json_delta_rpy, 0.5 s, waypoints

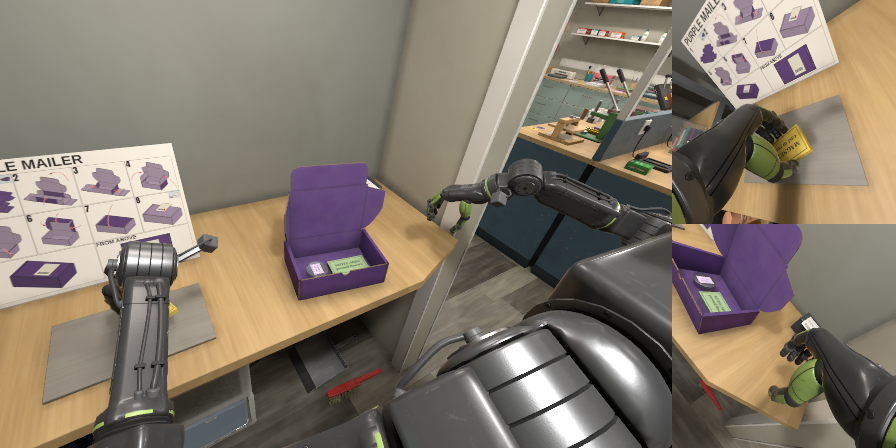R 509 -172 1001, 13 7 -99, 86 49 14, 51, tips 15 14 124, 21 80 125, 4 79 125, -12 80 121, -28 82 109. L 489 527 940, 0 1 -100, -88 -47 -1, 45, tips 16 -17 124, 21 -76 125, 4 -76 126, -12 -74 121, -27 -72 109. Base. Camera 8 404 1454, 73 -37 -58, -39 -91 10

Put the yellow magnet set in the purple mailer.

{"right": {"position": {"x": -0.1, "y": 0.1, "z": 0.2}, "rotation": {"roll": 0.1, "pitch": 0.0, "yaw": 0.0}, "thumb": {"thumb_x": 0.1, "thumb_y": 0.1, "thumb_z": 0.0}, "index": {"index_x": 0.0, "index_y": 0.1, "index_z": 0.0}, "middle": {"middle_x": 0.0, "middle_y": -0.2, "middle_z": 0.0}, "ring": {"ring_x": 0.0, "ring_y": 0.1, "ring_z": 0.0}, "little": {"little_x": 0.1, "little_y": -0.6, "little_z": 0.0}}, "left": {"position": {"x": 18.1, "y": -123.3, "z": 18.2}, "rotation": {"roll": -0.3, "pitch": 0.2, "yaw": -20.2}, "grip": 0.31, "thumb": {"thumb_x": -1.0, "thumb_y": -22.0, "thumb_z": -5.0}, "index": {"index_x": -0.4, "index_y": 12.0, "index_z": -1.7}, "middle": {"middle_x": 0.9, "middle_y": 7.9, "middle_z": -1.6}, "ring": {"ring_x": -0.3, "ring_y": 2.0, "ring_z": -0.3}, "little": {"little_x": 0.0, "little_y": 0.2, "little_z": 0.0}}, "base": {"forward": -0.1, "left": 0.0, "turn_left": 0.0}}
